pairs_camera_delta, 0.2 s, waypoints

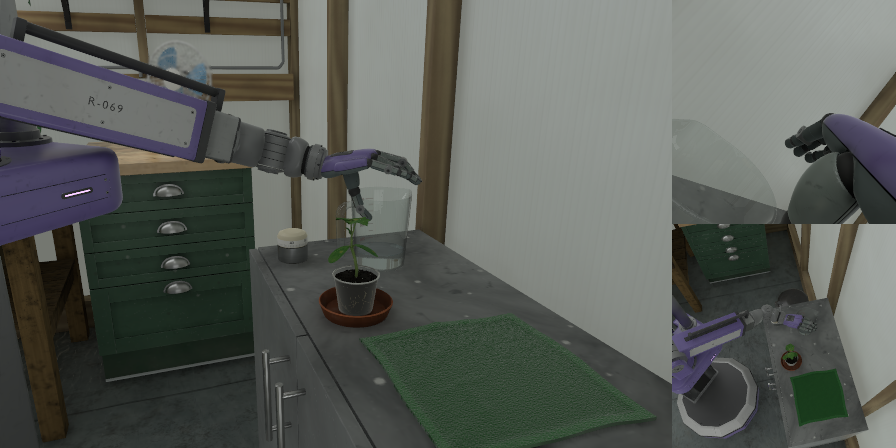R 99 -51 927, 65 75 14, 75 -59 -30, 93, tips 14 -9 122, 21 103 119, 4 105 123, -13 105 119, -28 102 98. Camera 1183, 0 -95 -30

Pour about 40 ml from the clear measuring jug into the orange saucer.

position x=-35 y=-8 z=+24 rotation rx=-0.1 ry=+2.0 rz=+0.5 thumb thumb_x=+3 thumb_y=-1 thumb_z=+0
